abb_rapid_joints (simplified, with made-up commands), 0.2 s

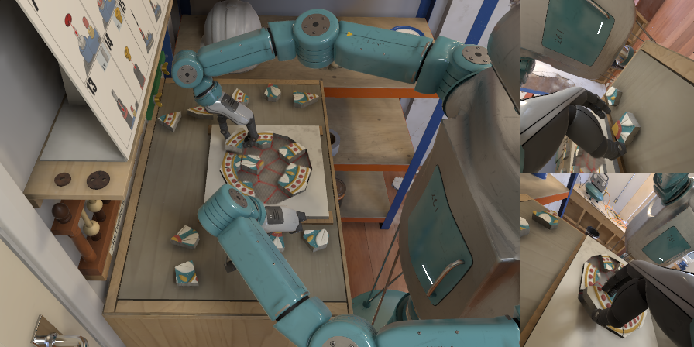R joints 96 33 -107 45 121 -109 -148, 505 -337 64, 0 -1 -100, -94 34 -1, 34, tips 15 20 124, 21 68 126, 3 70 126. L joints 73 0 -65 65 99 -97 -113, 427 -71 62, 6 -34 -94, 98 19 0, 60, tips 15 -9 124, 21 -84 126, 4 -84 125. Torso joints 308. Base. Camera 479 389 842, -3 -62 -79, -100 3 1
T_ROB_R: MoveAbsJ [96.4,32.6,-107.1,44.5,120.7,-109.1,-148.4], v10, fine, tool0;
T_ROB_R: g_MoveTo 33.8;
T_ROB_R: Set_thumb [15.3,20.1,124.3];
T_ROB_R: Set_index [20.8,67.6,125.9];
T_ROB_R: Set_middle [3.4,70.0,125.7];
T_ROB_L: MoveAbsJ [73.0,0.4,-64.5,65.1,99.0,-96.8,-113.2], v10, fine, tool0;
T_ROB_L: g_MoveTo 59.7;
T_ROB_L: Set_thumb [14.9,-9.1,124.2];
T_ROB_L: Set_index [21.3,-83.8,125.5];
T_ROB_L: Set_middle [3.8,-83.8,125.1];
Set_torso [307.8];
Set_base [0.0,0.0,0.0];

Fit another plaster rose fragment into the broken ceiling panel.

T_ROB_R: MoveAbsJ [96.0,34.0,-106.9,47.1,120.3,-107.3,-147.8], v60, fine, tool0;
T_ROB_R: g_MoveTo 19.3;
T_ROB_R: Set_thumb [15.9,29.3,122.9];
T_ROB_R: Set_index [20.9,62.7,124.9];
T_ROB_R: Set_middle [3.7,65.8,124.6];
T_ROB_L: g_MoveTo 59.6;
T_ROB_L: Set_thumb [15.1,-9.6,123.9];
T_ROB_L: Set_index [21.2,-84.3,125.5];
T_ROB_L: Set_middle [3.8,-83.9,125.0];
